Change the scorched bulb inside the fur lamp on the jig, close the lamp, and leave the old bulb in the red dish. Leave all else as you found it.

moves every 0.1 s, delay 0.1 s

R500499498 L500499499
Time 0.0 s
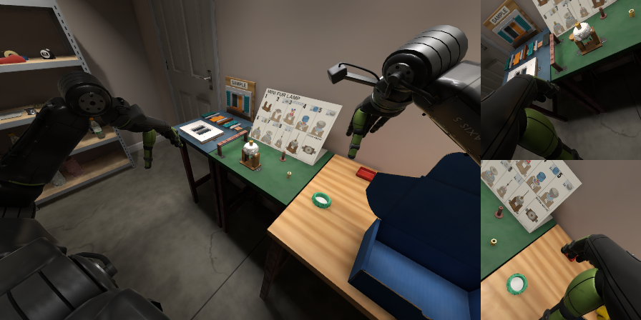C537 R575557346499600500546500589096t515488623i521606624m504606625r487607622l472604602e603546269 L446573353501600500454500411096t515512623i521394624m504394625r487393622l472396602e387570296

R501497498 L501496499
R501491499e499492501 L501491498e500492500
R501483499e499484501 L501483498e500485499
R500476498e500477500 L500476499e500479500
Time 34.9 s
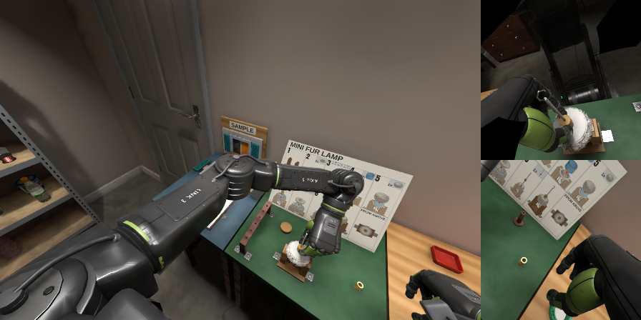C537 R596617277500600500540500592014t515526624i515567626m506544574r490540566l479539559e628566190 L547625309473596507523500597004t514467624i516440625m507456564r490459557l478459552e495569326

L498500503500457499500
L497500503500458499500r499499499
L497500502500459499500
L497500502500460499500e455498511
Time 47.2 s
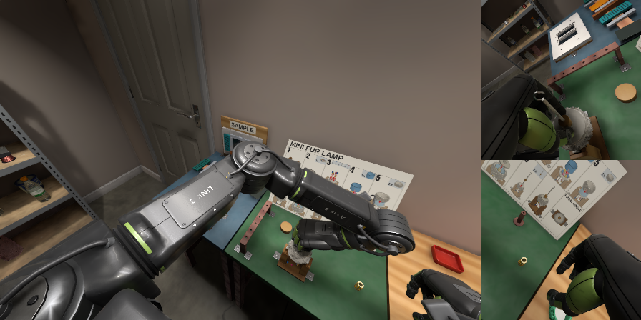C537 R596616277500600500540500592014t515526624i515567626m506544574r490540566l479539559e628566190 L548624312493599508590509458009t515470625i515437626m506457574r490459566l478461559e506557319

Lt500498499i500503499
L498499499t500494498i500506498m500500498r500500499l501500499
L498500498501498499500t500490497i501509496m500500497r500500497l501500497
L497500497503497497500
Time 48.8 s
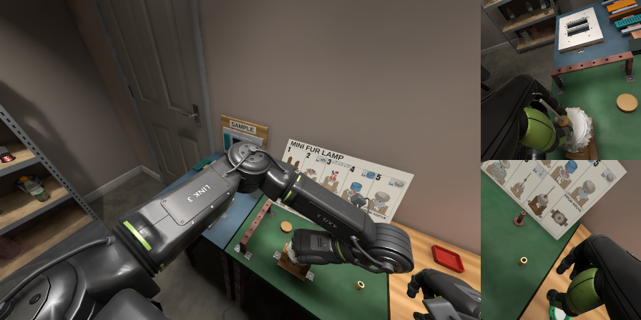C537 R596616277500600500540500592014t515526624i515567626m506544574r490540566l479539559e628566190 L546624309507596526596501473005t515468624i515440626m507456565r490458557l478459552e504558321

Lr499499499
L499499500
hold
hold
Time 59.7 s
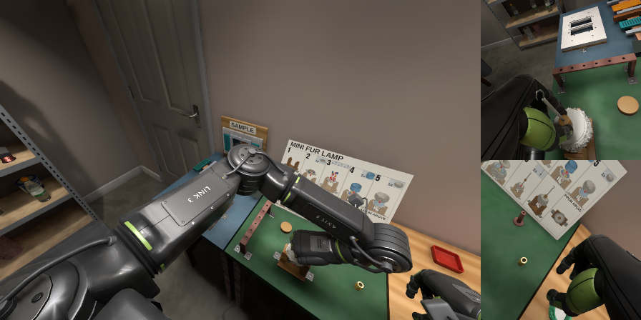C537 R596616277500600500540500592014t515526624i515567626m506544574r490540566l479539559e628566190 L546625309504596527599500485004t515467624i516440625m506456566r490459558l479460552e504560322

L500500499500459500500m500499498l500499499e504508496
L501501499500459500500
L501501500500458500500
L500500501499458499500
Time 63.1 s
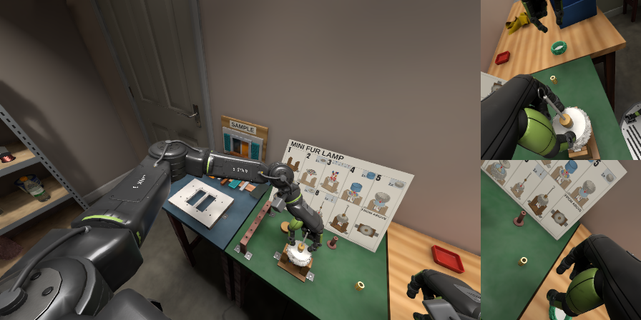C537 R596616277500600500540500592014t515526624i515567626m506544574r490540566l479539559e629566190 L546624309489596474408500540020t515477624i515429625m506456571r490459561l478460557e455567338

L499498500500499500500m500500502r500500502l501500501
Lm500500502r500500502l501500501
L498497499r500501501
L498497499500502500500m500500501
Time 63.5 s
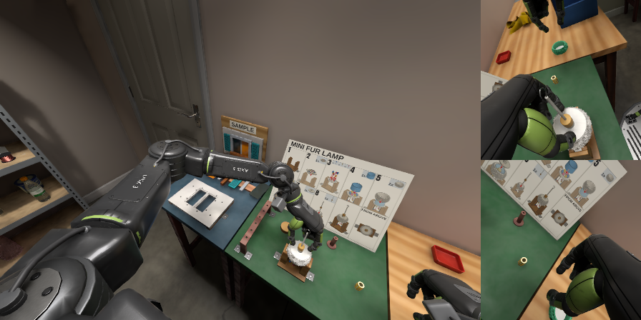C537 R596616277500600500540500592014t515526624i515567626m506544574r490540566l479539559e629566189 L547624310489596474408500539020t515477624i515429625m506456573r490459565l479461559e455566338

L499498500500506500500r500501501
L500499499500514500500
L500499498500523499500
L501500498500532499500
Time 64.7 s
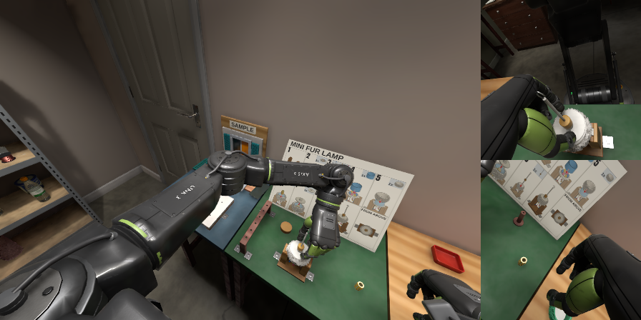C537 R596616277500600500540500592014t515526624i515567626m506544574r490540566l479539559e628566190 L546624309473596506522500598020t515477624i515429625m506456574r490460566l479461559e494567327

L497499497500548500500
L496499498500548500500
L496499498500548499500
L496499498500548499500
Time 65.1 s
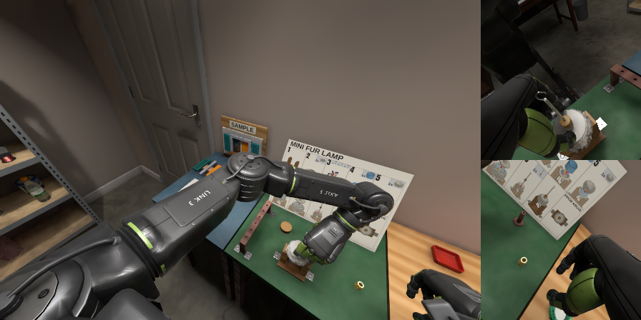C537 R596616277500600500540500592014t515526624i515567626m506544574r490540566l479539559e628566190 L546624309484596522582500558020t515477624i515429625m506456574r490460566l479461559e504564321

L496499499501548500500
L496499500501548500500e497491503
L497499500500547500500e491496507
L496500501500546501500e488502509
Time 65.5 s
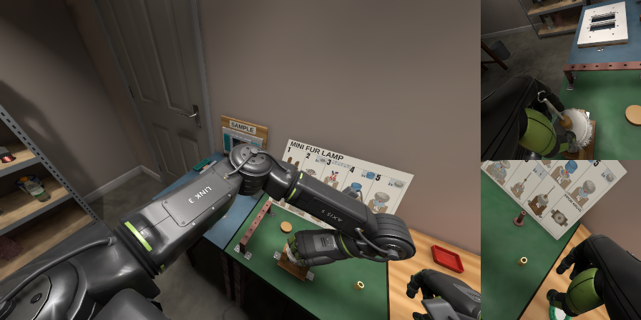C537 R596616277500600500540500592014t515526624i515567626m506544574r490540566l479539559e628566190 L546624309504596528599500487020t515477624i515429625m506456574r490460566l479461559e504559321

L496500501500545501500e483506512
L497499501500544500500e481494513
L498498501500543499500
L499498501500540499500
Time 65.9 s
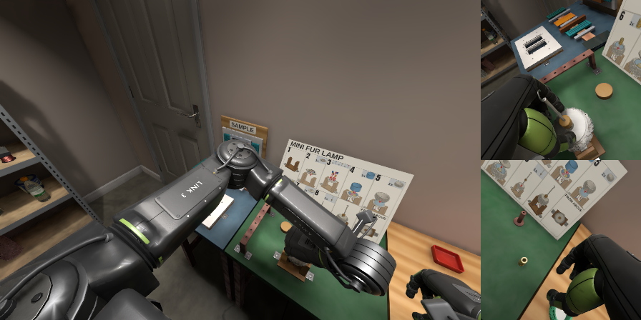C537 R596616277499600500540500592014t515526624i515567626m506544574r490540566l479539559e628566190 L546624309520596519568500427020t515477624i515429625m506456574r490460566l479461559e497559326

L498499501500535500500
L498499501500528500500
L499499501500519500500
L499499501500510500500
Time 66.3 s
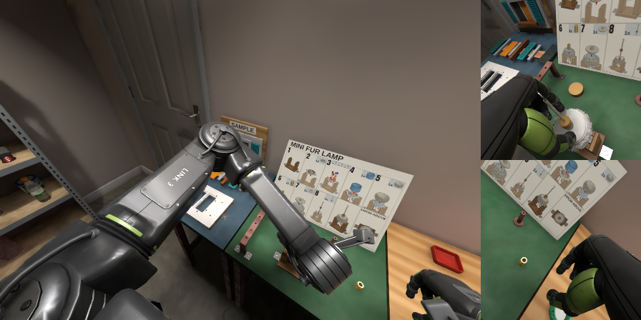C537 R596616277500600500540500592014t515526624i515567626m506544574r490540566l479539559e628566190 L546624309527596505521500402020t515477624i515429625m506456574r490460566l479461559e487551331

L499499500
hold
hold
hold
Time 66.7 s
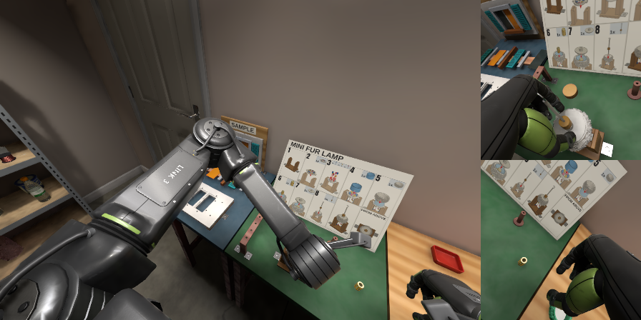C537 R596616277499600500540500592014t515526624i515567626m506544574r490540566l479539559e628566190 L546624309527596503512500401020t515477624i515429625m506456574r490460566l479461559e485550332

Lt500495500i500505500
L499499499501500500500
Lt500495500i500505500
Lt500496500i500505500
Lt500496500i500505500
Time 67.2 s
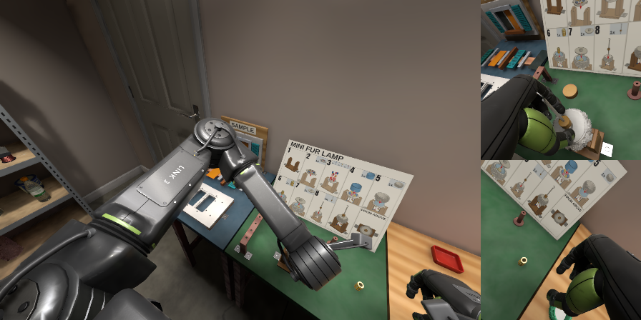C537 R596616277500600500540500592014t515526624i515567626m506544574r490540566l479539559e628566190 L546624309527596504512500401013t515473624i515433625m506456574r490460566l479461559e486550332

Lt500496500i500505500
L498500500t500496500i501505500
L498501500500499500500t500496500i501505500
L499501499500496500500t500499500i500502500
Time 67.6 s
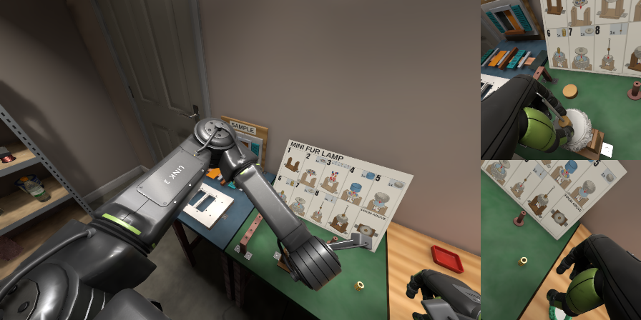C537 R596616277500600500540500592014t515526624i515567626m506544574r490540566l479539559e628566190 L546624309527596504512501401007t515469624i516438626m506456574r490460566l479461559e486550332

L499500499500490500500t500494498i500506498m500500499r500499499l500500499
L499501498499481500500t501489496i502511496m500500497r500500497l500500497
L499501498499473500500t501486495i502514495e521509490
L499500497500468500500m500500497r500500497e526503486
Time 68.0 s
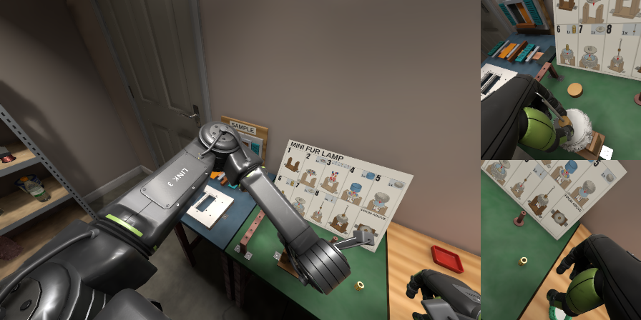C537 R596616277500600500540500592014t515526624i515567626m506544574r490540566l479539559e629566190 L546625309526596508528500404005t515468624i516440625m507456573r491460565l479461558e489552331

L500500497500464500500t501486496i502514495m500500497r500500497l501499498e521521488
L499500498500462500500m500500497l501499498
L499500498500461500500m500500497r500500497l501499498e517518488
L500500498500461500500m500500497r499500497l500500498e518503487
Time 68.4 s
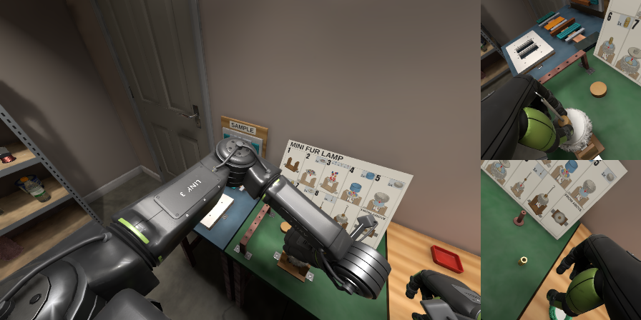C537 R596617277499600500540500592014t515526624i515567626m506544574r490540566l479539559e628566190 L546624309519596520573500431004t516467624i516441625m507456569r491460561l479460555e498559326

L500500498500460500500e516498488
L501500499500459499500m500500497r500499497l500500498e513499490
L501500500500459499500e508502493
L501500500499460499500m500500497r500499498l500499498
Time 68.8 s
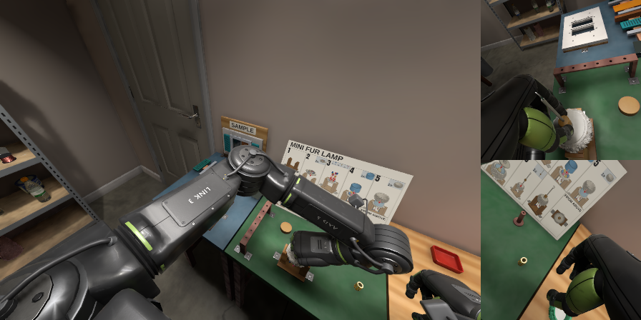C537 R596617277500600500540500592014t515526624i515567626m506544574r490540566l479539559e628566190 L546625309504596528599500486004t516467624i516440625m507456566r490460559l479460553e504560321

L501500500499459500500
L501500500500459500500m500499498r499499499
L501500501500459499500
L500500501500459499500
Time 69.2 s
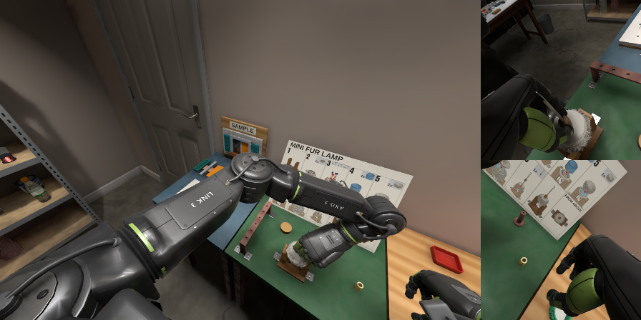C537 R596617277500600500540500592014t515526624i515567626m506544574r490540566l479539559e628567190 L546625309487596525589500546004t516467624i516440625m507456563r490459557l478459551e505565320

L500500502500459499500r500498499l500499500
L500500502500459499500
L500500503500459499500
L499500503500459499500
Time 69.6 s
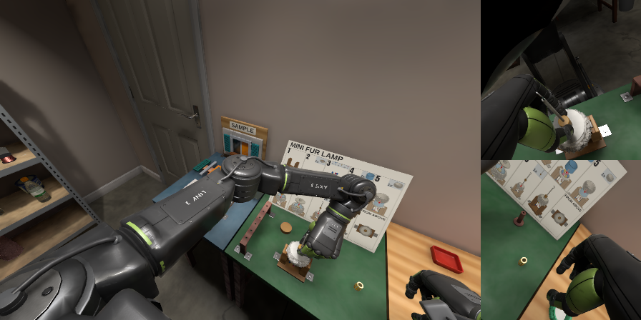C537 R596617277500600500540500592014t515526624i515567626m506544574r490540566l479539559e628566190 L546625309475596512545500589005t516467624i516440625m507455563r490457556l478458551e499568324

L499500503500459499500
L499500503500459500500
L498500503500459500500e459501517
L498500503501460499500
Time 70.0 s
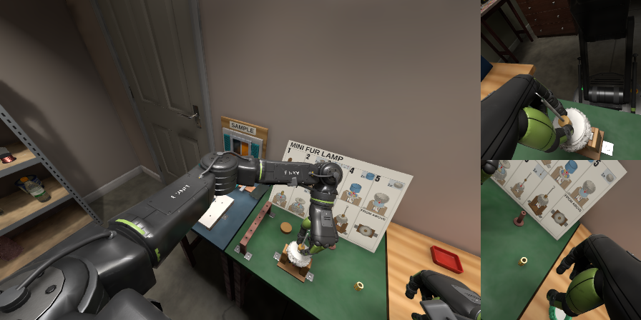C537 R596617277500600500540500592014t515526624i515567626m506544574r490540566l479539559e628566190 L547625309472596495484500599005t516467624i516440625m507455563r490457556l478458551e486571331

L497500503501461499500
L497500503501463499500
L497500503501465499500
L497500502500470499500
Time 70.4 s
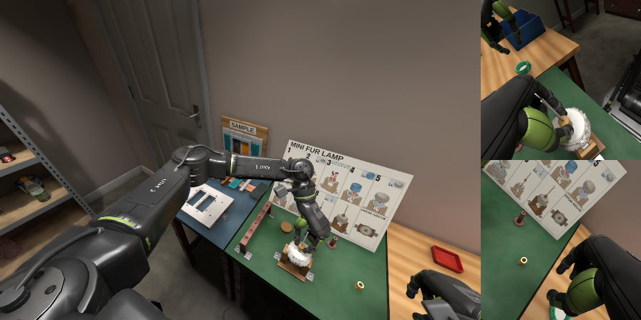C537 R596616277500600500540500592014t515526624i515567626m506544574r490540566l479539559e629566190 L547625309479596481432500573005t516467624i516440625m507455563r490457556l478458551e467569336

L497500501500475499500
L497500501501483499500
L497500500501490500500
L498500500
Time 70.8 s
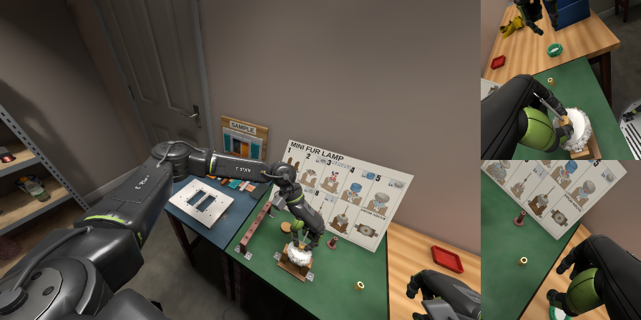C537 R596616277500600500540500592014t515526624i515567626m506544574r490540566l479539559e629566190 L547624309488596475410500543005t516467624i516440625m507455563r490457556l478458551e456567338

L498500500500499500500
hold
hold
Lt501493498i501507498
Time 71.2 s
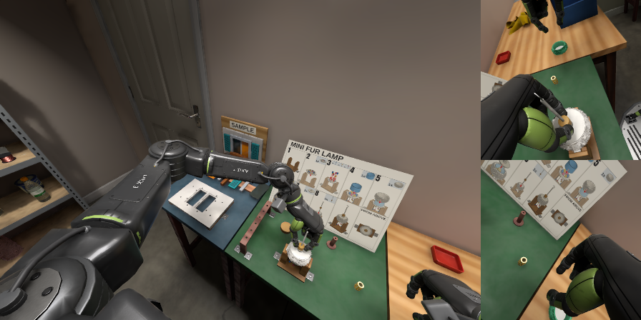C537 R596617277500600500540500592014t515526624i515567626m506544574r490540566l479539559e628566190 L547625309489596475408500539005t516467624i516440625m507455563r490457556l478458551e455567338

Lt500501500i500501500
Lt500502500i500498500
Lt500504500i500496500
Lt500510500i500489500m500500502r500501502l500501501
L499499500t499522500i499475499m500502506r500504503l501502505
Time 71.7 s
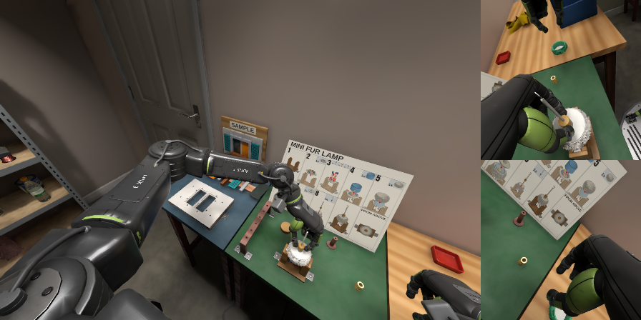C537 R596616277500600500540500592014t515526624i515567626m506544574r490540566l479539559e629566190 L546625309489596475408500539008t516469624i516438626m507455563r490457556l478458551e455567338

Lt499526500i499473499m500502507r500501505l500501503
Li499481500m500501508r500501503l501502505
Lr500499505l501501504
Lm499500504r500501505
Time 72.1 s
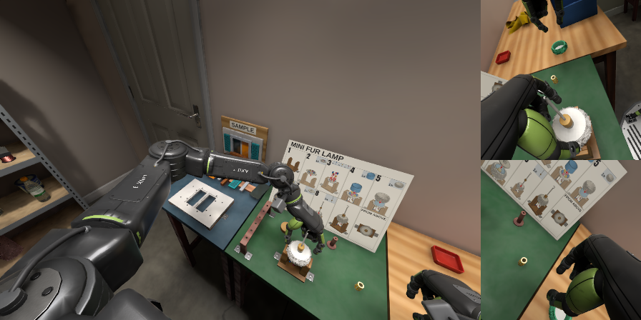C537 R596616277500600500540500592014t515526624i515567626m506544574r490540566l479539559e629566189 L547625309489596475408500539046t515494624i515410625m507457570r490459560l478460555e455567338

Ll500500502
Lr500500502l500500502
Lr500500502
L499498500r500500501
L499497500
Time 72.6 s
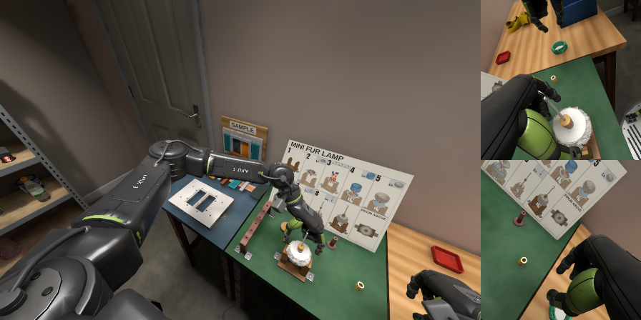C537 R596616277500600500540500592014t515526624i515567626m506544574r490540566l479539559e629566189 L547625309489596475408500539050t515498624i515409626m506457574r490460565l479461560e455567338

hold
L498497499500502500500
L498497499500506500500
L499498499500514500500
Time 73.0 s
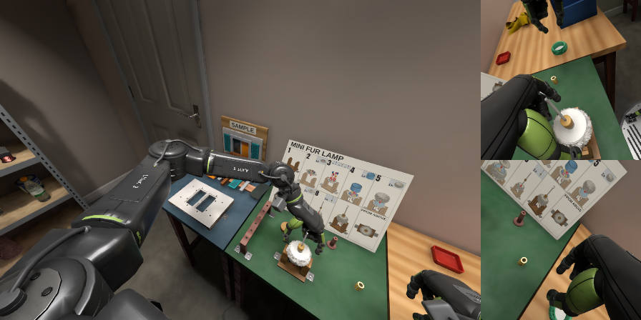C537 R596616277500600500540500592014t515526624i515567626m506544574r490540566l479539559e629566189 L547624309489596475408500540050t515498624i515409626m506457574r490460566l479461560e456566338

L500499498500524500500
L501499498500532500500
L501499497500539500500
L501499497500544500500
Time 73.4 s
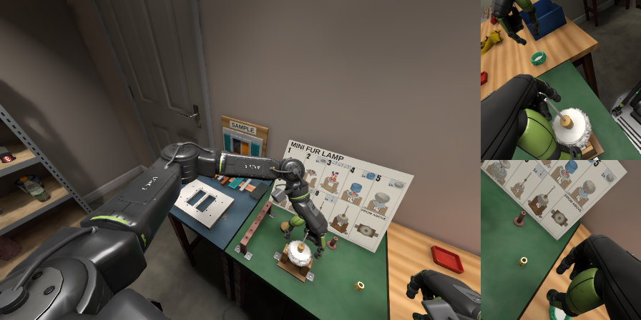C537 R596616277500600500540500592014t515526624i515567626m506544574r490540566l479539559e629566189 L547624309481596480427500568050t515498624i515409626m506457574r490460566l479461560e465568337

L500499496500547500500
L499499496501548500500
L498499496501548500500
L497499497500549500500
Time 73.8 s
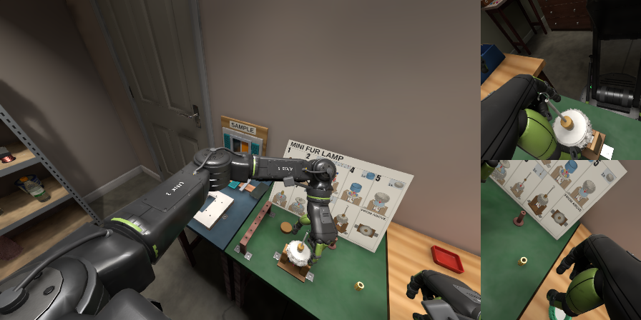C537 R596617277500600500540500592014t515526624i515567626m506544574r490540566l479539559e628566189 L547624309473596497487500599050t515498624i515409626m506457574r490460566l479461560e486568331

L497499497500549500500
L497499497501549500500
L497499497501549500500
L497499498500549500500
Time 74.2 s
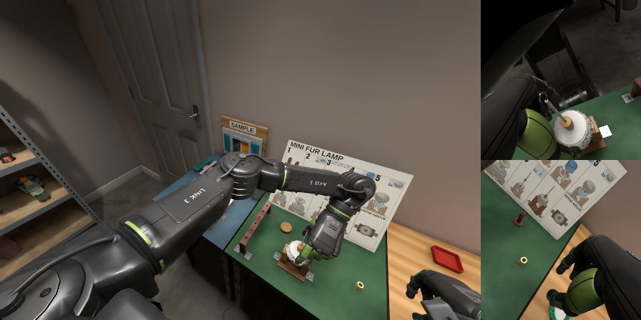C537 R596617277500600500540500592014t515526624i515567626m506544574r490540566l479539559e628566190 L546624309478596516558500582050t515498624i515409626m506457574r490460566l479461560e501566323

L496498498500548500500
L496499498500548500500
L496499499500548500500
L496499500500548500500e496492504
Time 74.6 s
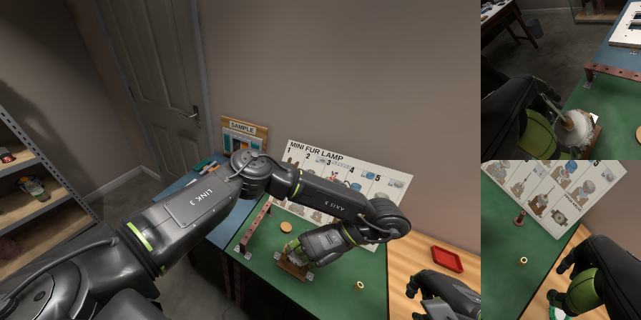C537 R596616277500600500540500592014t515526624i515567626m506544574r490540566l479539559e628566190 L546623309494596527598500521050t515498624i515409626m506457574r490460566l479461560e505561320

L496499500500548500500e491497507
L496500501500547500500e485504511
L497499502500545500500e481508513
L497500501501544500500e479503514
